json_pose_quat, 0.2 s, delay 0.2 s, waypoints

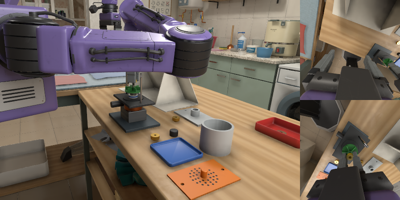R 408 -117 160, 0 0 -100, 86 51 0, 21. L 490 145 259, 0 0 -100, 0 -100 0, 94. Base. Camera -65 -711 328, 65 70 -31, 74 -68 2
{"right": {"position": [0.408, -0.117, 0.160], "rotation": [0.001, -0.494, -0.869, 0.002], "gripper": 0.021}, "left": {"position": [0.490, 0.145, 0.259], "rotation": [0.000, -1.000, 0.000, 0.000], "gripper": 0.094}, "base": [0.000, 0.000, 0.000]}

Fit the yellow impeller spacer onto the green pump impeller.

{"right": {"position": [0.407, -0.117, 0.143], "rotation": [0.001, -0.498, -0.867, 0.001], "gripper": 0.000}, "left": {"position": [0.490, 0.146, 0.259]}, "base": [0.000, 0.000, 0.001]}
